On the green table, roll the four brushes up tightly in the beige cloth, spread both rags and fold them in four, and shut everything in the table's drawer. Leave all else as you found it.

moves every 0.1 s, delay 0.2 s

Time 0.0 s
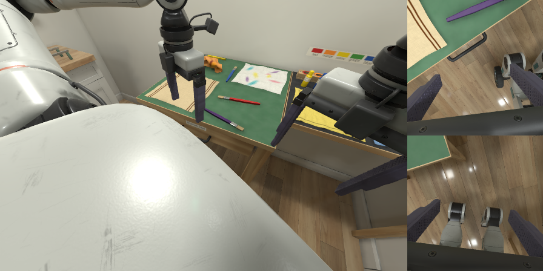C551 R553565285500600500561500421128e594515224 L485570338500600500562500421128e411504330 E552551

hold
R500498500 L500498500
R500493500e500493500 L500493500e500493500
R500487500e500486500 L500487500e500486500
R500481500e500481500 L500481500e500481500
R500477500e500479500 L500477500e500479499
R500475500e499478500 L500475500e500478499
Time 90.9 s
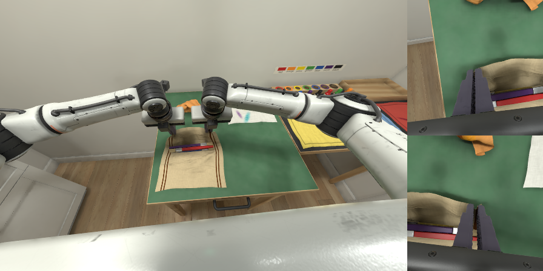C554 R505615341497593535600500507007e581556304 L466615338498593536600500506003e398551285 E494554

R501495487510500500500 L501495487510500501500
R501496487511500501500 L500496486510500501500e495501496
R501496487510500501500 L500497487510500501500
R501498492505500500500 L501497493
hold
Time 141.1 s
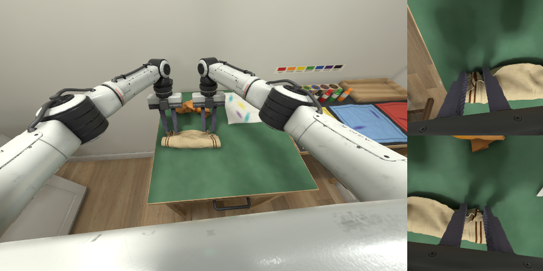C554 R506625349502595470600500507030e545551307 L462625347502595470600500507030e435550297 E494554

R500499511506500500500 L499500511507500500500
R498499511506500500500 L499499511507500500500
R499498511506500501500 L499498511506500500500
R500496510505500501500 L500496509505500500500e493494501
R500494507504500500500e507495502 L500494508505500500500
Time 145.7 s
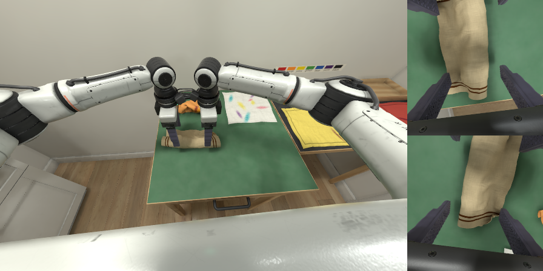C554 R502615334500600500493500600091e572549308 L472615334500600499506499400091e409544292 E494554

R499515499 L500514500500499500497
R499513499500500500497 L500512500501500500497
R500510500 L500511500501500500497
R500509500500500500497 L500510500500500500497
R500509500e499501500 L500509500500500500497
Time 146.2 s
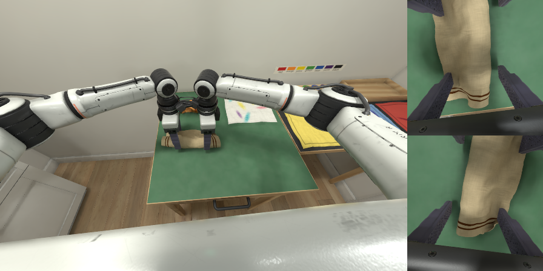C554 R502622334500600500493500600085e572552307 L472621334500600500507500400083e410547292 E494554

R500509500500500500497 L500508500500500500496
R500507500 L500508500
R500506500 L500506500
R500505500 L500505500
hold
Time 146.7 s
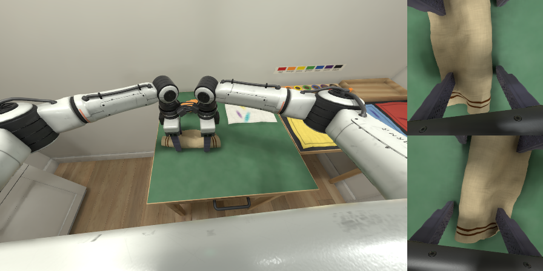C554 R502627334500600500493500600079e571554307 L472626334500600500507500400078e410550292 E494554

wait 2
R500500500500500500497 L500500500500500500497
L500500500500500500496
hold
R500500500500500500496
L500500500500500500497
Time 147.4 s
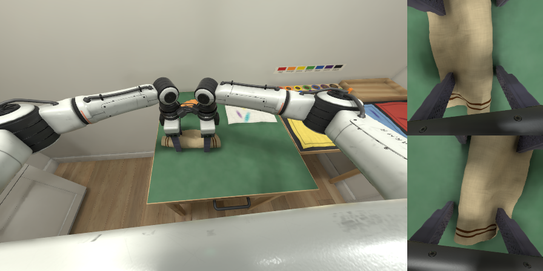C554 R502628334500600500493500600076e571555307 L472627334500600500507500400074e411551292 E494554

R500500500500500500497
L500500500500500500497
R500500500500500500497
L500500500500500500497
R500500500500500500497
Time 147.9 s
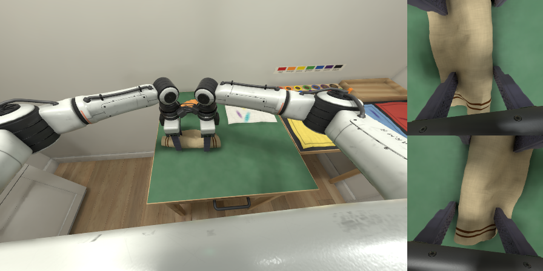C554 R502628334500600500493500600069e571555307 L472627334500600500507500400068e411551292 E494554

L500500500500500500497
R500500500500500500497
L500500500500500500497
R500500500500500500497
L500500500500500500497
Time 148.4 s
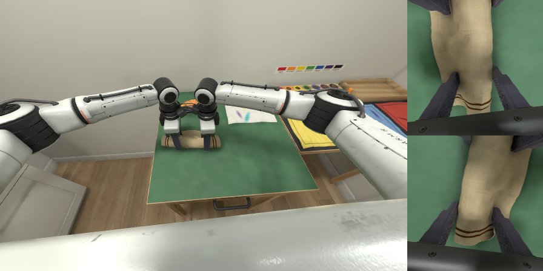C554 R502628334500600500493500600063e571555307 L472627334500600500507500400059e411551292 E494554

R500500500500500500497
L500500500500500500497
R500500500500500500497
L500500500500500500497
R500500500500500500497
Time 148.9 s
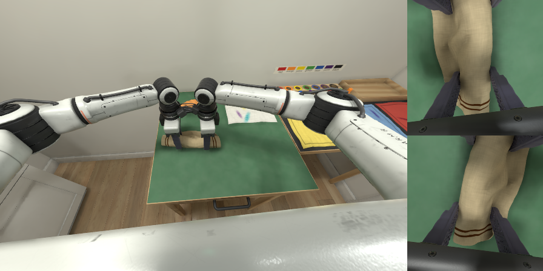C554 R502628334500600500493500600055e571555307 L472627334500600500507500400053e411551292 E494554

L500500500500500500497
R500500500500500500497
L500500500500500500497
R500500500500500500497
L500500500500500500497
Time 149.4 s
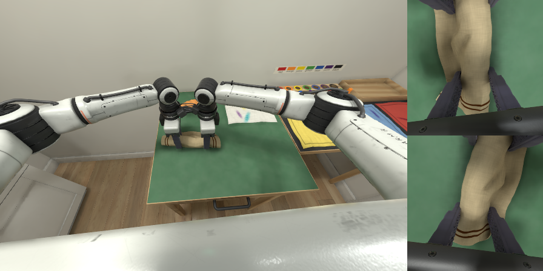C554 R502628334500600500493500600049e571555307 L472627334500600500507500400044e411551292 E494554

R500500500500500500497
L500500500500500500497
R500500500500500500497
L500500500500500500497
R500501500500500500497
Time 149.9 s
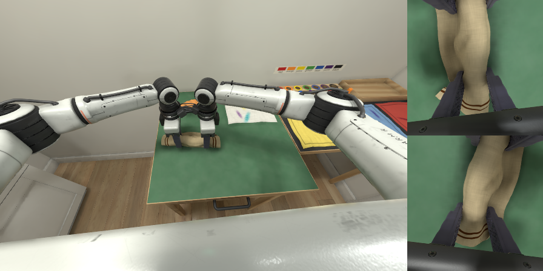C554 R502627334500600500493500600040e571555307 L472627334500600500507500400039e411551292 E494554

L500501500500500500497
R500500499500500500497
R500500499
R500500500499500500497
hold
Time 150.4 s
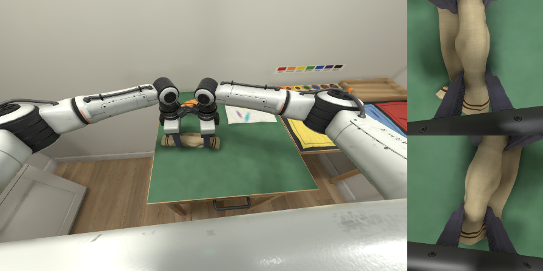C554 R502627334500600500494500600035e572555307 L472627334500600500507500400034e411551292 E494554

L500500501
hold
hold
R500496500 L500495500
R499490501 L500489500
R499486501 L500486500
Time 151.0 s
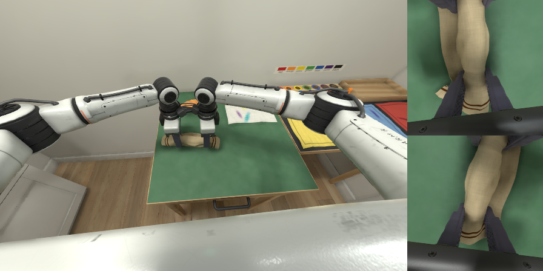C554 R502627334500600500494500600034e571554307 L472627334500600499507499400034e410550292 E494554

R500485500 L500485499
R501483495 L500483492500500500497
R501480488500500500497 L501480485
R501481481 L502482478e489489497
R503485477 L502486473500500500496
